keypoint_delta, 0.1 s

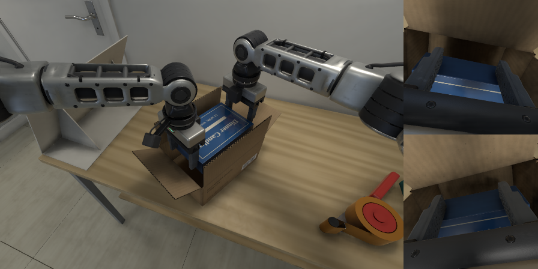R 113 411 441, 1 100 1, 67 0 -74, 70. L -48 413 296, -2 100 -2, -67 0 74, 70. Base. Head 0 49. Camera 562, 0 75 66, 100 0 0

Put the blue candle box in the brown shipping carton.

R491543494497499493492499501 L505538504500501507508501502 B500500500
